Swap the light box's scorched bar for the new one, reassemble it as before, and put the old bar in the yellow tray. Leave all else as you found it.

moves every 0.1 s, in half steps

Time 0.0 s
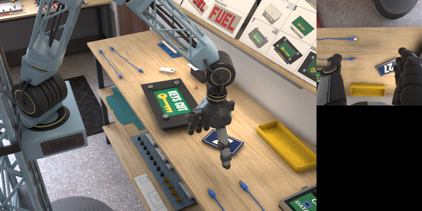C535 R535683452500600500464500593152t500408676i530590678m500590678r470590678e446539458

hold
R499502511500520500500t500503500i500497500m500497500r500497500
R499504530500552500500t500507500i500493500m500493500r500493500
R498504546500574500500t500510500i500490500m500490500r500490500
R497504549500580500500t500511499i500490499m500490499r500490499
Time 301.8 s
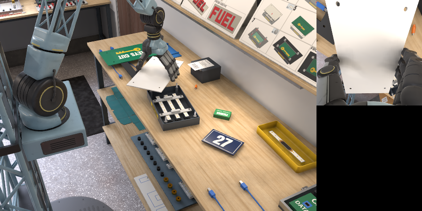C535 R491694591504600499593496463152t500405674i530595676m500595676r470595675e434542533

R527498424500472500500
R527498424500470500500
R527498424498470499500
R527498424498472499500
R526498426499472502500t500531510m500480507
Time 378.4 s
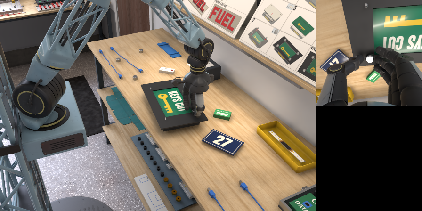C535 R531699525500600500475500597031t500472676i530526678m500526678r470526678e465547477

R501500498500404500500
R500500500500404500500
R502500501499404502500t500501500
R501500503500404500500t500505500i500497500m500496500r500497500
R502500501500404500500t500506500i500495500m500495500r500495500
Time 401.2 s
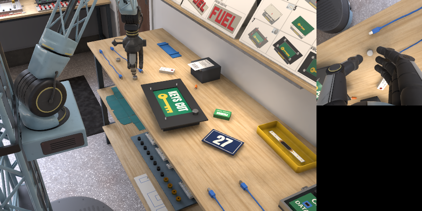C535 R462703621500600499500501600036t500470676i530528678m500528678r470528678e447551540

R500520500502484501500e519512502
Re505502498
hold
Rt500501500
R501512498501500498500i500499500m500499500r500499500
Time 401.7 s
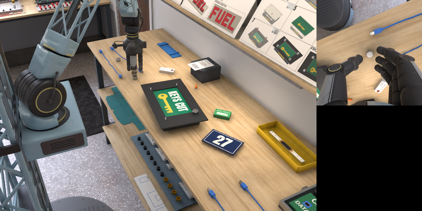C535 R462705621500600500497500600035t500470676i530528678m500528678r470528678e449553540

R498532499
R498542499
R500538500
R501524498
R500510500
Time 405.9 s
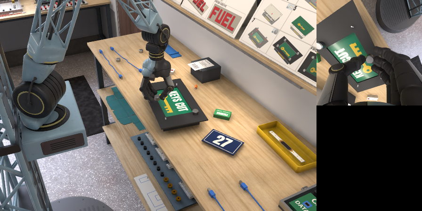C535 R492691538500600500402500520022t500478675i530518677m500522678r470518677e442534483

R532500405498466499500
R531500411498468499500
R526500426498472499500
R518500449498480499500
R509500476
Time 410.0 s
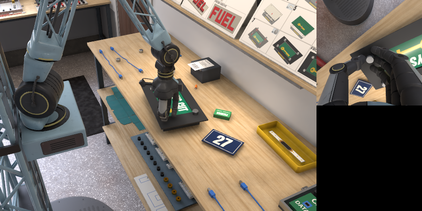C535 R499699516500600500533500594021t500479676i530513676m500523678r470513676e440534489

R499498502500594500500i500501500
R499500502500592500500t500506498m500489497
R500500500500590500500i500501501
R500500500500592500500t500506498r500501501
R499500502500592500500
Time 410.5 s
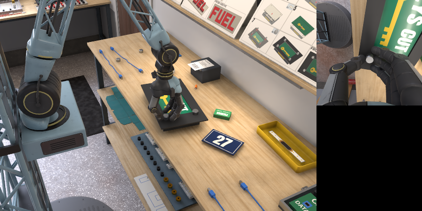C535 R499699517500600500590500543021t500478676i530514677m500522678r470514676e438533495

R499500502500592500500m500490497
R500500500500590500500t500505498i500501500m500491497
R502500501500590500500t500504499r500501500
R502500501500592500500m500492498
R502500501500594500500m500491497
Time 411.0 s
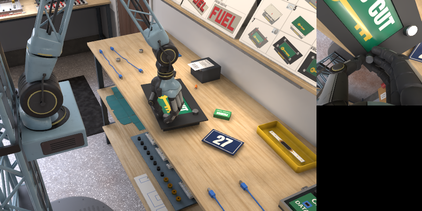C535 R499699517500600500587500450022t500477676i530515677m500522678r470516677e436533502

R502500501500594500500t500505498m500490497
R502500501500594500500
R502500501500596500500t500506498
R502500501500596500500r500499500
R502500501500596500500t500507498i500499500m500490497
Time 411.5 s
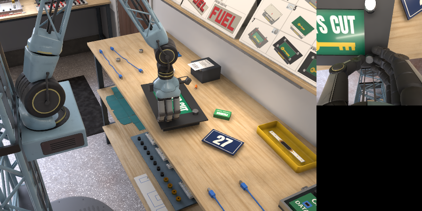C535 R500699517500600500514500401021t500477676i530515677m500522678r470516677e435534509

R502500501500596500500
R502500501500596500500
R503500499500592500500t500505499m500492498
R502500501500560500500t500502499m500496499
R502500501500518500500t500499500i500501500m500499500
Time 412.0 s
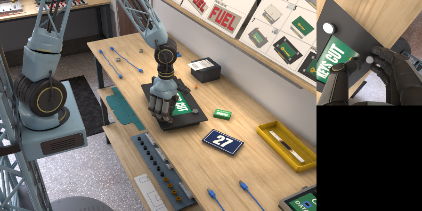C535 R500699517500600500441500419021t500478676i530514677m500523679r470515677e433535516

R500500500500486500500m500500499r500501500
R500500500500468500500t500498500i500502500r500502500
R500500500500442500500i500502500m500500499
R500500500500418500500t500497500i500503500m500502500r500503500
R499500502500406500500t500495500i500508500m500505500r500507500
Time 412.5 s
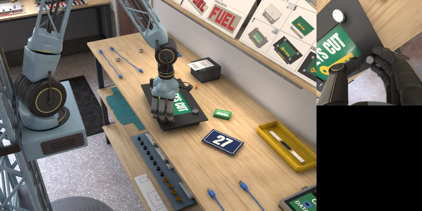C535 R500699517500600500467500406025t500476676i530516677m500525678r470517677e434535512

R497500501500404500500t500496500i500508501r500508501
R498500499500404500500i500507501m500502500r500507501
R498498499500404500500m500499500
R498498499500404500500m500498500
R498500499500404500500m500498500
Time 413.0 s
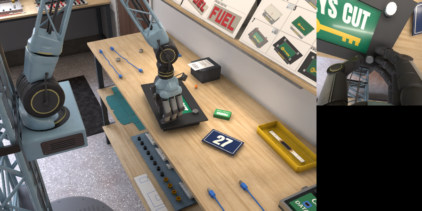C535 R500699517500600499562499421032t500472676i530525678m500528678r470525678e436534505

R498500499500406500500i500501500r500501500
R498500499500408500500
R499500497500408500500e509498467
R499500497500408500500
R499500497502408501500
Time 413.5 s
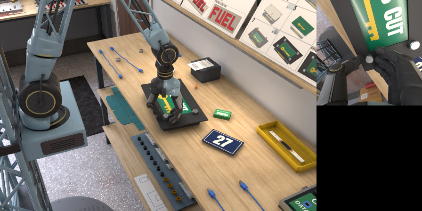C535 R499699517501600499600499498031t500472676i530526678m500526678r470526678e438533498

R498500499500408500500
R501500498500408500500
R501498498500408500500
R501498498499408502500
R501500498499408502500
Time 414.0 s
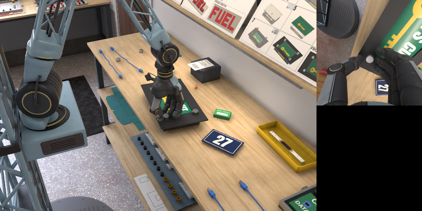C535 R499699516500600500565500576031t500472676i530526678m500526678r470526678e439533491

R501502498500408500500
R501500498500408500500
R501498498500408500500
R503500499500406500500
R503500499500404500500
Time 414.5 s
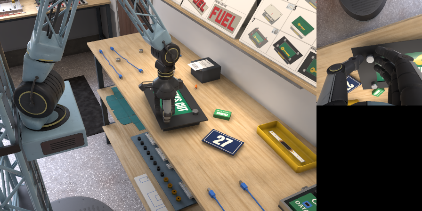C535 R500699516500600499482501598031t500472676i530526678m500526678r470526678e442534484

R502500501500404500500
R502500501500404500500
R502500501500404500500
R502500501500404500500t500502500i500499500m500498500r500499500
R500500500500402500500t500506500i500495500m500495500r500495500
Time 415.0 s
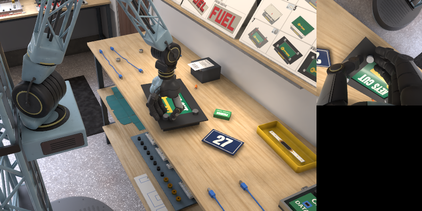C535 R500699516500600499416500554031t500472676i530526678m500526678r470526678e445536476

R500500500500402500500m500494500
R500500500500428500500t500506500i500495500m500499500r500495500
R502500501500468500500t500501499i500501500m500498499r500500499
Rt500504498i500499499m500496498r500499499
Rt500508497i500497499m500493498r500497499
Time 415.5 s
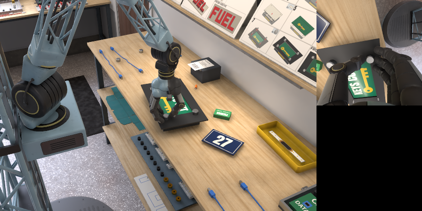C535 R500699516500600499400500495024t500478676i530521678m500525679r470521678e447537470

Rt500510497i500496499m500492498r500496499
R500500500500526500500t500509497i500496499m500492498r500496499
R498500499500566500500t500509497i500497499m500490497r500497499
R498500499500592500500i500497499m500489497r500497499
R498500499500598500500t500509497
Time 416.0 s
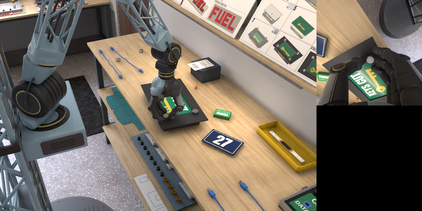C535 R500699516500600500407500536021t500480675i530517676m500524678r470517676e446536475

R498500499500598500500i500498500r500498500
R497500501500596500500
R497500501500596500500
R499500502500596500500t500510497i500499500m500488497r500499500
R499500502500596500500
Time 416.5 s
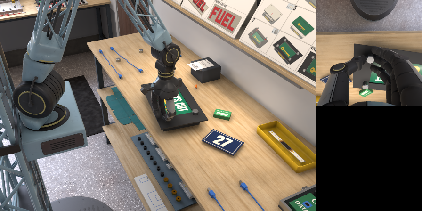C535 R500699516500600500464500593021t500480675i530515676m500524679r470515676e442534484

R499500502500596500500
R501500503500596500500
R501500503500596500500t500507498i500501501m500491498r500501501
R501500503501596498500t500506498i500502501r500502501
R501500503501594498500t500505498m500492498r500502501
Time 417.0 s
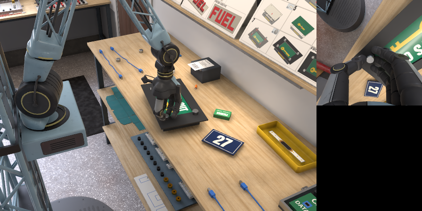C535 R499699516500600500559500580021t500480676i530515677m500524679r470515677e439533491

R501502503500594500500t500504498i500502500r500502500
R502502501500592500500i500502500m500493498r500502500
R502500501500592500500t500504499
R502500501500592500500t500506498m500493498
R502502501500592500500t500510496i500498499m500491497r500498499
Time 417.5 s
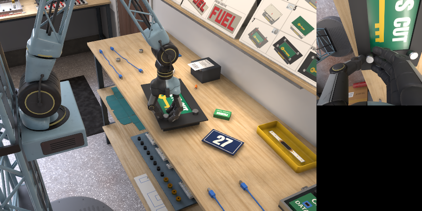C535 R499699517500600500600500505021t500479676i530517677m500523679r470517677e438533498

R502502501500594500500t500511496i500497499m500490497
R502502501500594500500t500512496r500497499
R503500499500594500500
R503500499500596500500
R503502499500596500500t500511496
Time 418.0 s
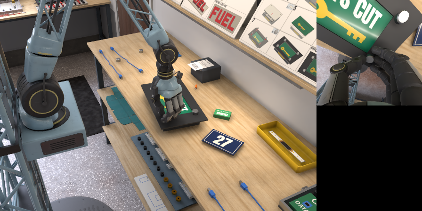C535 R499699517500600500566500425020t500480675i530515676m500523679r470515676e436534504

R503502499500596500500t500509497
R503502499500596500500t500508497i500501500m500491497r500501501
R503502499500596500500
R501502498500596500500t500507497
R501502498500596500500
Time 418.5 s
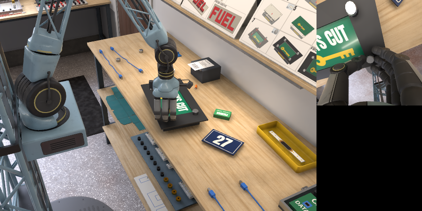C535 R500699517500600500481500402021t500480675i530516676m500524679r470515677e434534512

R502502496499594502500t500507498
R501502498499568502500t500503499m500496499
R500500500498526499500t500501500m500501500
R498500499498490499500t500499500r500501500
R498502499500470500500i500501500m500501500
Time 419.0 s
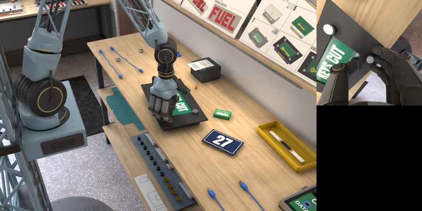C535 R500699517500600500439500421022t500479675i530516676m500525679r470516677e433535516

R500502500500448500500t500499500i500502500r500502500
R498500499500422500500t500499500i500503500m500502500r500503500
R498498499500408500500t500494500i500506501m500504500r500506501
R498500499500404500500t500493500i500507501m500502500r500507501
R497500501500404500500t500493500i500506501m500500499r500507501
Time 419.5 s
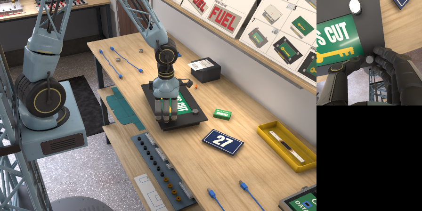C535 R500699517500600500499500400029t500475676i530520677m500528679r470520677e435534510

R499500502500404500500t500497500i500505501m500498499
R500498500500404500500
R498498499500404500500t500501500
R498498499500406500500e507498466
R498500499500408500500
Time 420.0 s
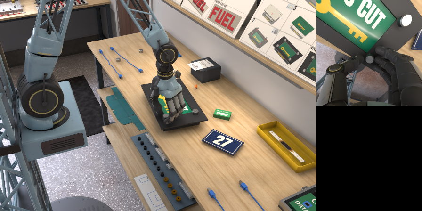C535 R499699517500600499579499438032t500471676i530525678m500527678r470525678e436533502

R499500497500408500500
R499500497500408500500
R499500497500408500500
R501500498499410502500
R500500500499410502500
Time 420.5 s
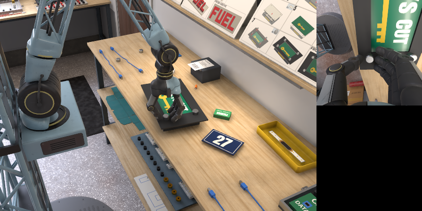C535 R499699516500600499596500529032t500472676i530526678m500527678r470525678e438533496

R500500500500408500500
R499500497502408501500
R502500496500408500500
R501500498500408500500
R500500500500408500500
